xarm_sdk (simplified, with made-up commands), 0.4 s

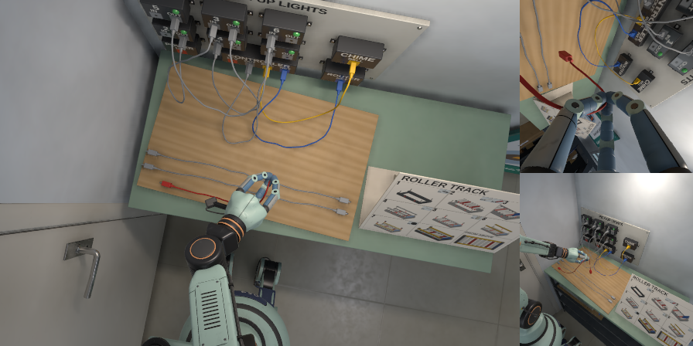R 406 -6 1131, 73 -39 -56, 54 -18 82, 0, tips 0 -7 148, 5 2 148, -5 4 147. Base. Camera 347 27 2015, 8 -1 -100, 17 -98 2
arm.set_servo_cartesian([406.2, -5.7, 1131.0, 124.4, 4.7, 65.0])
arm.set_gripper_position(0)
arm.move_thumb(0.0, -7.0, 148.4)
arm.move_index(5.1, 1.8, 148.3)
arm.move_middle(-4.9, 4.1, 146.9)
base.move(0.0, 0.0, 0.0)

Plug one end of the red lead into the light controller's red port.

arm.set_gripper_position(139)
arm.move_thumb(0.0, 15.4, 134.7)
arm.move_index(-20.9, -12.3, 128.1)
arm.move_middle(18.0, -10.7, 129.4)
base.move(0.1, 0.0, 0.0)
